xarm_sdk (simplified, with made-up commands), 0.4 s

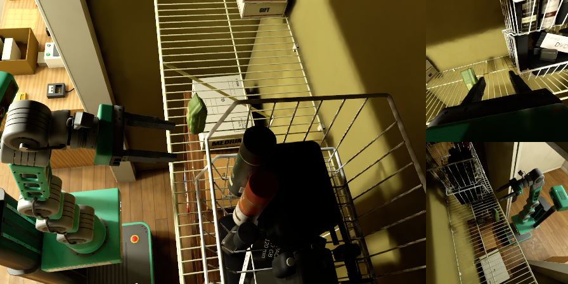R 396 -15 1765, 95 -5 -31, -5 -100 0, 63. Camera 385 -350 2413, 14 44 -89, 99 -14 8
arm.set_servo_cartesian([395.7, -14.6, 1765.5, 179.5, -72.2, -2.5])
arm.set_gripper_position(490)

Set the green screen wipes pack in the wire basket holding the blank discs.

arm.set_servo_cartesian([402.9, 61.1, 1758.4, 180.3, -71.8, 9.8])
